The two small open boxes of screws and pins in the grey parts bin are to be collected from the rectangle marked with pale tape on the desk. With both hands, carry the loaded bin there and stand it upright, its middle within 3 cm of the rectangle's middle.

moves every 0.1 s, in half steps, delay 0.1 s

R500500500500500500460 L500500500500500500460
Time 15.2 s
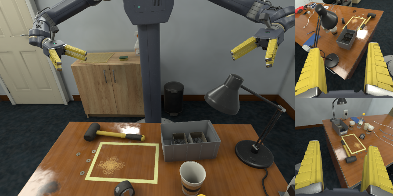C532 R415569439579535450447498415110e340539549 L595568412428549451448508585110e657542525

R509504495501500502460 L494506497497504495460
R524510489499498503460 L485518490491510489460
R541518479499498505460 L475528484487516482500
R556522470501496509460 L469534483483522475500
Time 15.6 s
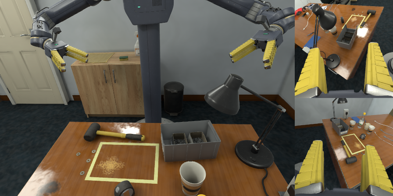C532 R420571436578537450448497415087e339537544 L592571411428552453455516588102e655544522

R560524468500496512460 L472532484481524472460
R555522468500496512471e502488427 L476528486482524473460
R551520473500496512500e514522444 L480522489483522475468
R555520471499496514500e528552449 L477524488482524473500
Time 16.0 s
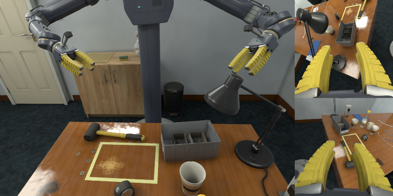C532 R432576429577543453451492413046e340536528 L587577407431560458476535590050e651546515

R562522467500494516500e542580448 L477524488480526470500
R568524461499494519500e552584438 L474526487479528468500
R572526456500492521500e555570424 L473528486477530467500
R576524456500492523500e562560416 L473528486476530466500
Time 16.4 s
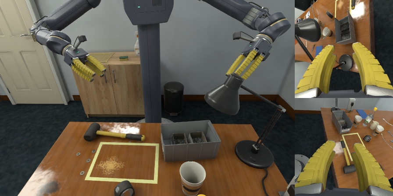C532 R447581421573553456457486411046e350552515 L581583405438569462505552585046e646548508

R579524457500492523500 L476526486475532464500
R577526458500492523500 L474526487476532463500
R576526456500492523500 L474526487476532463500
R576524456500492523500 L476526486476532466500
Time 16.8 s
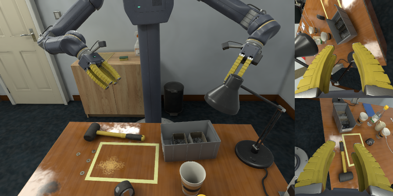C532 R464587412565565461466479408046e366563496 L575589402449577462540560569046e641550502

R577526458498490524500e594542423 L476526486476532466500
R577528458498490524500e620564440 L475526484475530464500
R578528459500492523500e629566448 L473526486475530464500
R577528458499494522500e618542448 L473526486475532464500
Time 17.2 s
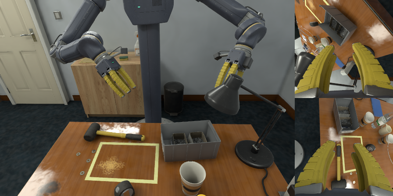C532 R481593402555575465477473406046e390574481 L570595398461582458570556545046e636553498

R575532459499494519500e599518447 L472530484476532463500
R575536461499494519500 L474530483476532463500
R574540464499494519500 L473532481476532466500
R570542469499496514500 L475536480477530467500
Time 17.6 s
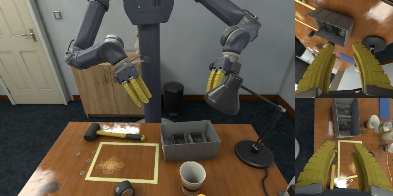C532 R497600394546583467486470406046e410576470 L564601394472583451590540515046e629556494

R559544475499496510500 L475536480478526469500
R547544482498498508500 L476534479481522474500
R535538489499500505500 L484534479486518480500
R525532495 L487530482490512487500
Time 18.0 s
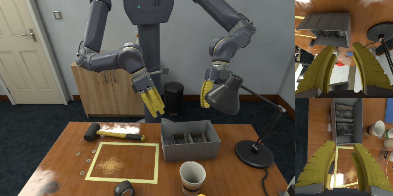C532 R509609389541585468490469405046e423577467 L559609390479580444597522494046e623560492

R514524496500500500500 L494524485494506494500
R509516499 L496518489
R503508501 L499508494
R501502502
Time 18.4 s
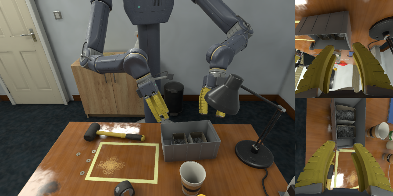C532 R511613389541585468490469405046e426578467 L558613387479580443598519491046e621562491

R500500500
hold
R503506501 L500506496
R508522502 L498522485
R515540503 L498542473
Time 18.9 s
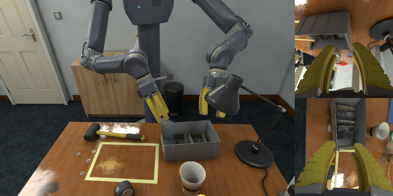C532 R511614389541585467490469406046e427579468 L558614387480580443598519491046e619563491

R523556503 L500558463
R527560503 L501562458
R524556502 L501556462
R516542500 L501544469
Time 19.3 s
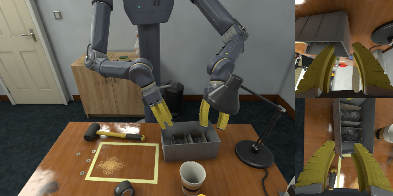C532 R516626390541585468490469405046e433582471 L558626379479580443598519491046e610565486

R513530502 L501530478
R507518500 L501518486
R504508500
hold
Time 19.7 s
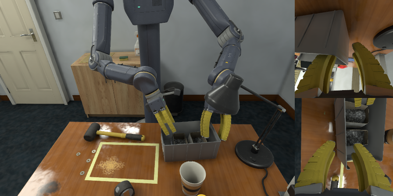C532 R519632390541585468490469405046e435583472 L558632375479580443598519491046e606566484

hold
hold
R500500500500500500460 L500502500500500500460
R498500501500500500460 L500500500500500500460
R500500500500500500460 L500500500500500500460
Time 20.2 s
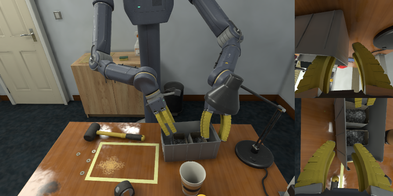C532 R519632390541585468490469405046e435583472 L558633375480580443598519491045e606566485

R500500500 L500500500500500500460
L500500500500500500469
hold
hold
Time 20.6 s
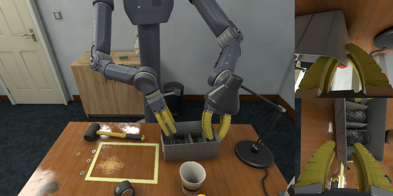C532 R519632390541585468490469405046e435583472 L559633375480580443598519492002e606566485

hold
R500500500500500500460
R500500500500500500467
hold
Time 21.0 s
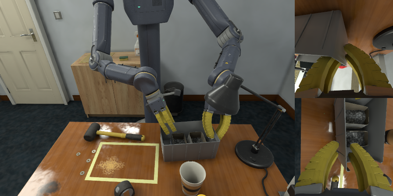C532 R519632390541585468490469405013e435583472 L559632375480580443598519492001e606566485

hold
hold
hold
R501494497 L498496501
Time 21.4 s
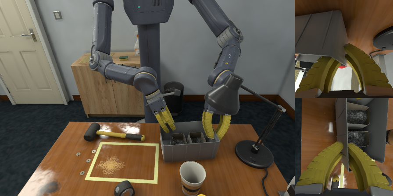C532 R519632390541585468490469405001e435583472 L559632374480580443598519492001e606566485

R499486498 L498488501
R496474498 L494476501
R492458498 L489458502
R488450500 L485452502
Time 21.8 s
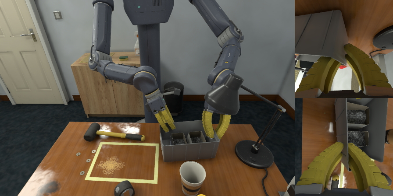C532 R518630390541586468489470405001e434583471 L558630375480580443598519492001e607565484

R485456502 L480460502
R487468501 L483472503
R496480500 L490484503
R500488500 L497488502
